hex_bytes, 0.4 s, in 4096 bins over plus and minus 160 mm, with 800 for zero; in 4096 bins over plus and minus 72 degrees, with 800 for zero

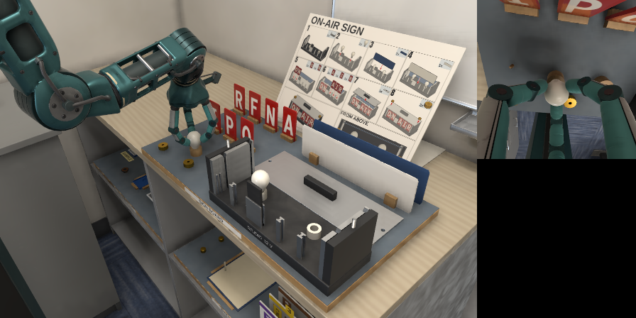R -136 485 807, 1 100 -2, 28 -3 -96, 29, tips 0 -23 151, 20 11 151, -20 11 151. Base. Camera 555, -3 57 82, 100 6 0

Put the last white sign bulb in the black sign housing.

7F0825670821827801E76800800800800800800800800800800800800
